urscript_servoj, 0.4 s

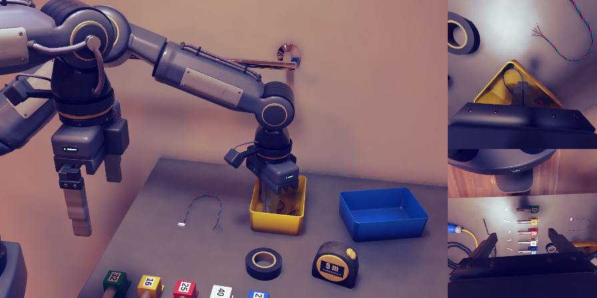R joints -60 33 -17 78 -5 84 46, 370 73 232, 0 0 -100, 0 100 0, 110. L joints 19 46 10 63 -30 69 35, 586 366 21, 0 0 -100, -59 81 0, 1. Torso joints 514. Camera 610 -456 629, -12 86 -50, 99 14 0
servoj([-1.0498, 0.5714, -0.2978, 1.3675, -0.0886, 1.4728, 0.7965]) # right
rq_move(0) # right
servoj([0.3266, 0.8110, 0.1806, 1.1022, -0.5154, 1.2049, 0.6055]) # left
rq_move(253) # left
set_torso([0.514])

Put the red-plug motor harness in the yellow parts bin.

servoj([0.3256, 0.8107, 0.1812, 1.0992, -0.5141, 1.2093, 0.6043]) # left
rq_move(221) # left
